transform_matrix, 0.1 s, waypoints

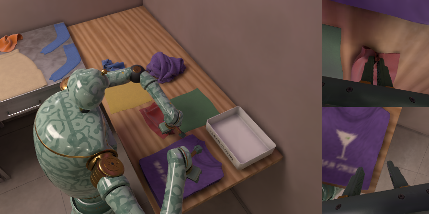R 393 -349 987, 27 0 -96, 49 -86 14, 50. L 471 0 818, 0 31 -95, -100 -2 -1, 9. Base. Camera 106 -721 1984, 27 59 -77, 89 -45 -3
right matrix: 0.826 0.494 0.271 0.393 0.512 -0.859 0.004 -0.349 0.235 0.135 -0.963 0.987; gripper: 0.050
left matrix: 0.024 -1.000 -0.002 0.471 -0.951 -0.024 0.309 0.000 -0.309 -0.005 -0.951 0.818; gripper: 0.009
base: 0.000 0.000 0.000

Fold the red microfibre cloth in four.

right matrix: 0.826 0.495 0.270 0.394 0.513 -0.859 0.004 -0.349 0.234 0.135 -0.963 0.986
left matrix: 0.024 -1.000 -0.008 0.471 -0.952 -0.025 0.306 0.003 -0.306 0.000 -0.952 0.823; gripper: 0.008
